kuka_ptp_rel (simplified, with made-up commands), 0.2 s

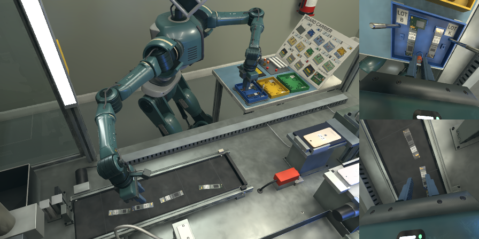R joints 109 106 -107 56 -75 88 -87, 223 -728 63, 27 22 -94, 60 -80 -1, 32. L joints 93 33 -103 113 87 -78 -54, 389 94 32, 0 0 -100, 71 -70 0, 13. Torso joints 347. Base. Camera 555 -1099 894, -31 65 -69, 90 43 -1

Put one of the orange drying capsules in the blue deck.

R: PTP_REL {A1 0.32, A2 -2.55, A3 -5.91, A4 -6.84, A5 4.41, A6 -2.49, A7 -5.11}
L: GRIP(8.2)
